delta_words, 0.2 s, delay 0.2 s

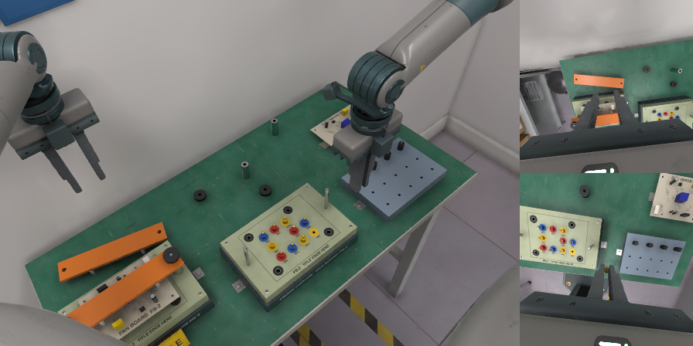R 154 666 513, 1 100 0, 79 -1 61, 10. L -362 559 469, 0 100 0, 79 0 61, 35. Base. Camera 819, -6 77 64, 100 7 0

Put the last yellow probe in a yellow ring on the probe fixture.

R left 91 down 34 near 56 tipaway 0 close 10 L left 1 near 1 B500500500
